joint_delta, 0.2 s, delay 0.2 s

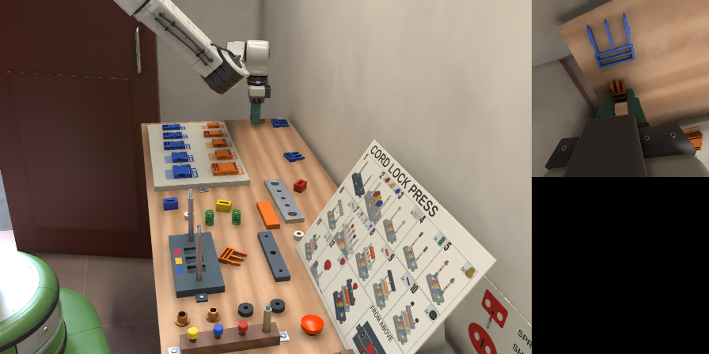R joints 14 44 -80 79 43 -89 85, 831 218 20, 0 0 -100, -40 -92 0, 25. Torso joints 480. Base. Camera 54 -1234 681, 44 76 -47, 88 -47 6

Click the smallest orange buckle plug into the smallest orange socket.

R544510502641516398549492 B500500500
